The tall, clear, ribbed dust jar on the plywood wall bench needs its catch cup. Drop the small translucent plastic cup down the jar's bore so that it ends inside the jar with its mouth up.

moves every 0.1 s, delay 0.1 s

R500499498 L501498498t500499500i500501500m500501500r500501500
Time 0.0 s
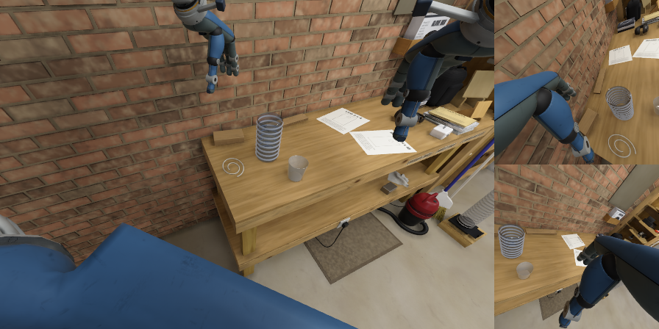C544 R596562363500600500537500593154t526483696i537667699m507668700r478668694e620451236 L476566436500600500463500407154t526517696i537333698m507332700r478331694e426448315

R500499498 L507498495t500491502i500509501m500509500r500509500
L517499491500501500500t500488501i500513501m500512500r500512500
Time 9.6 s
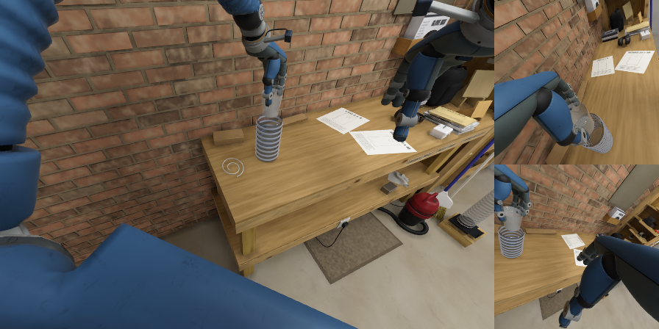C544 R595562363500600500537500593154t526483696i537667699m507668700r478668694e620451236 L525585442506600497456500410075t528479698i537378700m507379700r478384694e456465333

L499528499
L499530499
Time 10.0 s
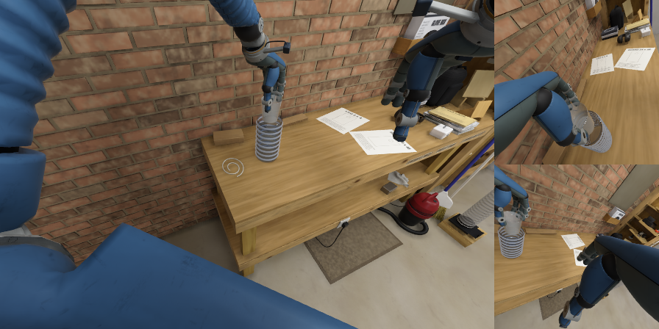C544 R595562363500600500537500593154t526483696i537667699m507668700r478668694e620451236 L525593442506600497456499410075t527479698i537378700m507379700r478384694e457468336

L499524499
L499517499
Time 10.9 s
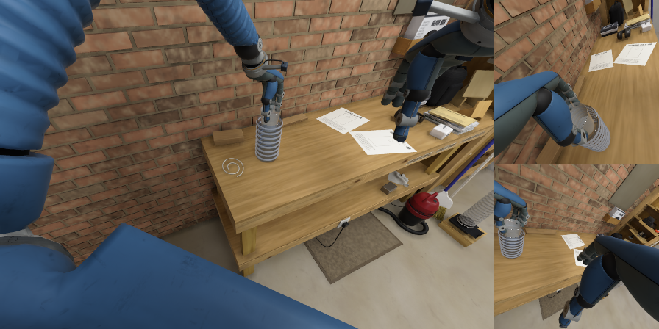C544 R595562363500600500537500593154t526483696i537667699m507668700r478668694e620451236 L525604442506600497456500410075t527479698i537378700m507379700r478384694e458473339

L500490499t500501500i500499500m500499500r500499500
L499484498t500502500i500498500m500498500r500497500
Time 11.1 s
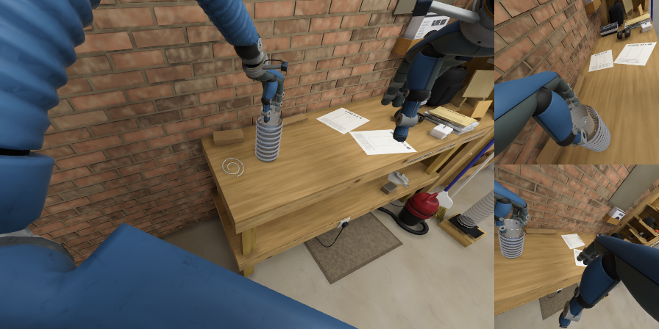C544 R595562363500600500537500593154t526483696i537667699m507668700r478668694e620451236 L525604442506600497456500410076t527480698i537378700m507378700r478384694e458473339

L499472498t500503500i500497500m500497500r500496500
L498458496t500504500i500496500m500496500r500495500
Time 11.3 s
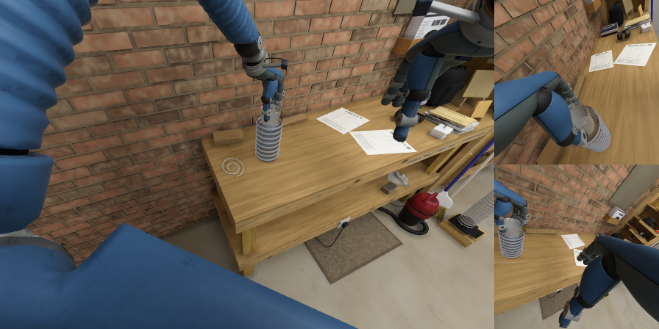C544 R595563363500600500537500593154t526483696i537667699m507668700r478668694e620451235 L525602442506600497456500410079t527481698i537376700m507377700r478383694e458472338

L497445494t500510500i500487500m500486500r500482500
L495439490t500515500i500481500m500481500r500480501
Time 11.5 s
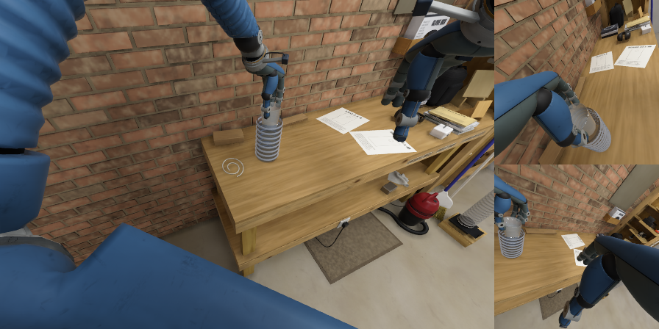C544 R595563363500600500537500593154t526483696i537667699m507668700r478668694e620451235 L525595442506600497456500410085t527484698i537373700m507373700r478378694e456467334

L494443487t500510500r500480500
L493453487t500504500
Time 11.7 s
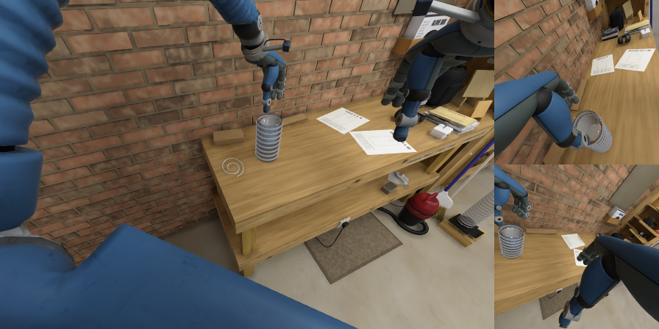C544 R595562363500600500537500593154t526483696i537667699m507668700r478668694e620451235 L525588441506600497456500410103t526492698i537362700m507362700r478365694e456465332

L495470490
L497484494t500499500
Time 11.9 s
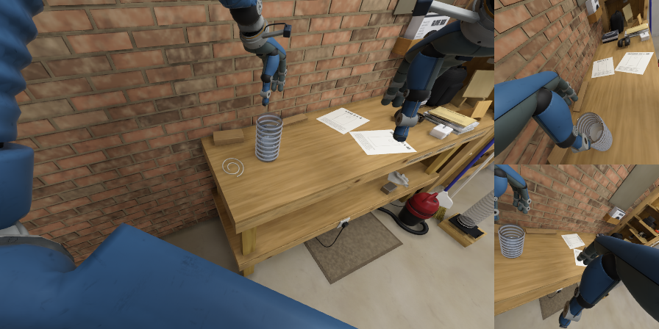C544 R595562363500600500537500593154t526483696i537667699m507668700r478668694e620451236 L524580439506600498456501410114t526496698i537356700m507356700r478356694e454461329

hold
hold
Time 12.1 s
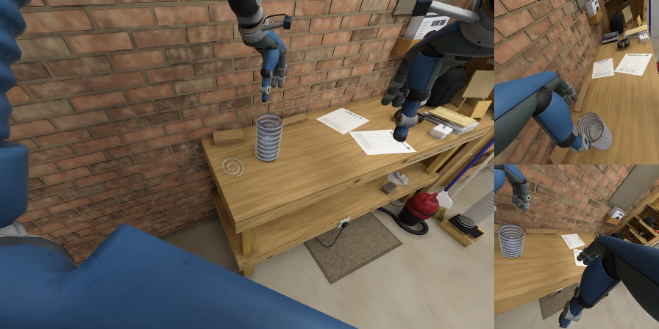C544 R595562363500600500537500593154t526483696i537667699m507668700r478668694e620451236 L523576438506600497456500410114t526495698i537355700m507356700r478355694e453459327

hold
hold
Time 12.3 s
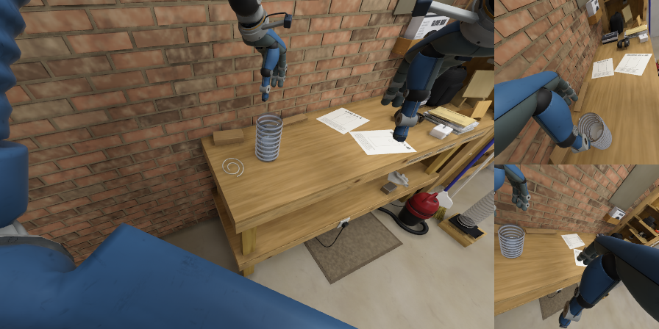C544 R595563363500600500537500593154t526483696i537667699m507668700r478668694e620451236 L523576438506600497456500410114t526495698i537355700m507356700r478355694e453459327

hold
hold
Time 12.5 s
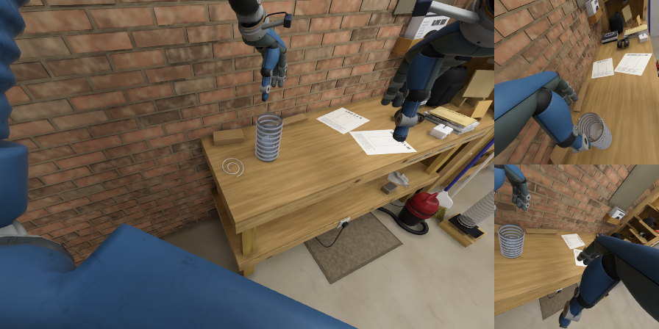C544 R595563363500600500537500593154t526483696i537667699m507668700r478668694e620451236 L523576438506600497456500410114t526495698i537355700m507356700r478355694e453459327

hold
hold
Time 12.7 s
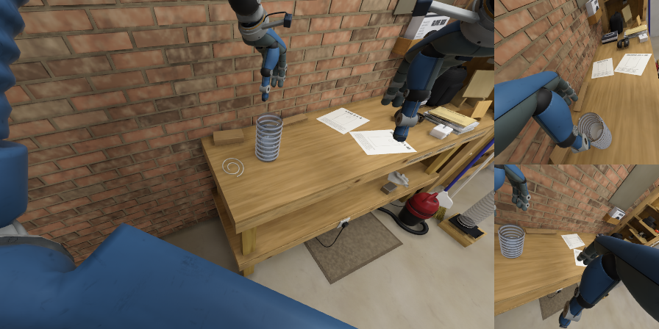C544 R595562363500600500537500593154t526483696i537667699m507668700r478668694e620451236 L523576438506600497456500410114t526495698i537355700m507356700r478355694e453459327

hold
hold
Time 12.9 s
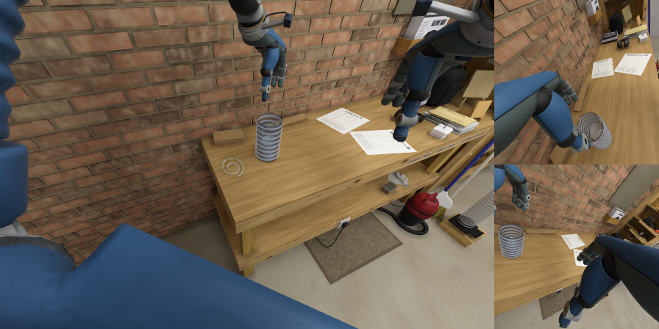C544 R595562363500600500537500593154t526483696i537667699m507668700r478668694e620451236 L523576438506600497456500410114t526495698i537355700m507356700r478355694e453459327

hold
hold
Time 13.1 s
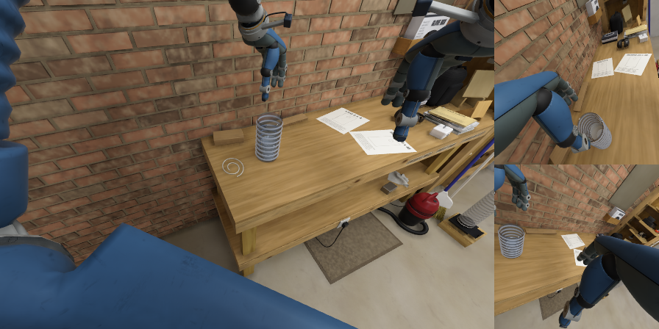C544 R595563363500600500537500593154t526483696i537667699m507668700r478668694e620451236 L523576438506600497456500410114t526495698i537355700m507356700r478355694e453459327

hold
hold
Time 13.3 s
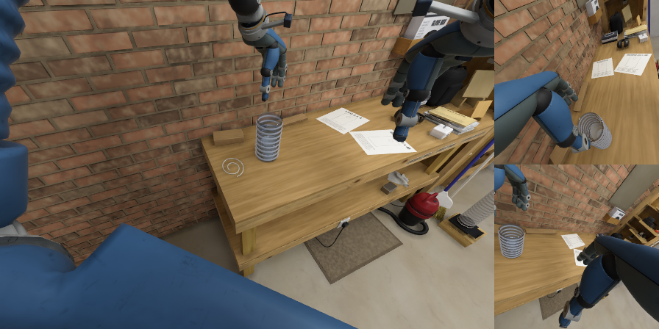C544 R595562363500600500537500593154t526483696i537667699m507668700r478668694e620451236 L523576438506600497456500410114t526495698i537355700m507356700r478355694e453459327

done
